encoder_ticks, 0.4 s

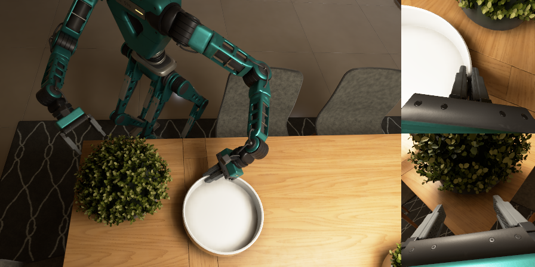R joints 49 -1 -54 67 -103 58 -53, 487 180 828, 0 83 -56, 100 4 5, 94. L joints -50 53 52 86 -70 68 -74, 294 571 804, 60 -37 -71, -53 -85 -1, 11. Torso joints 133. Camera 662 735 1711, -46 -28 -84, -64 76 9
2607,2041,1437,2813,880,2712,1448,94,1483,2654,2644,3031,1256,2822,1203,11,133

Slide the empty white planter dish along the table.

2607,2042,1437,2817,880,2712,1450,94,1485,2489,2705,3225,1143,2878,1281,0,133
